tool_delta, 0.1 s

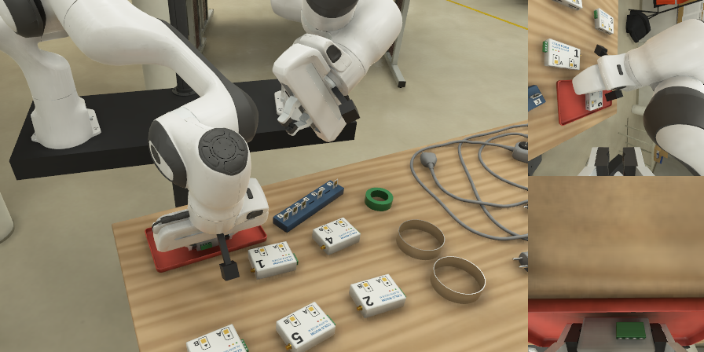R -94 586 597, -16 93 34, -92 -1 -40, 55. L 51 391 691, -66 55 -52, -51 -83 -23, 12. Camera 610, 1 59 81, 100 -1 0

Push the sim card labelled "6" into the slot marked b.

R501499503500500500515 L500500500
